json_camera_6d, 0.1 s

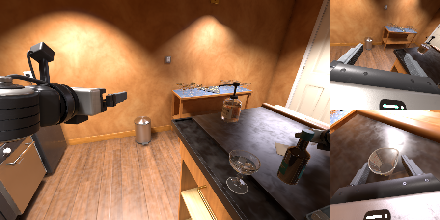R 625 119 625, 34 16 92, 91 17 -37, 84. L -166 -39 382, 14 -20 97, 99 6 -13, 110. Base. Head 0 24. Camera 388, 0 -91 -41
{"right": {"position": [0.625, 0.119, 0.625], "rotation": [0.213, -0.972, 0.093, 0.914, 0.165, -0.369], "gripper": 0.084}, "left": {"position": [-0.166, -0.039, 0.382], "rotation": [0.030, -0.977, -0.209, 0.990, 0.058, -0.129], "gripper": 0.110}, "base": [0.000, 0.000, 0.000], "head": [0.001, 0.419]}

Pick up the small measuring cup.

{"right": {"position": [0.624, 0.119, 0.625], "rotation": [0.213, -0.973, 0.093, 0.914, 0.165, -0.369], "gripper": 0.084}, "left": {"position": [-0.166, -0.039, 0.382], "rotation": [0.030, -0.977, -0.209, 0.990, 0.058, -0.129], "gripper": 0.110}, "base": [0.000, 0.000, 0.000], "head": [0.001, 0.419]}
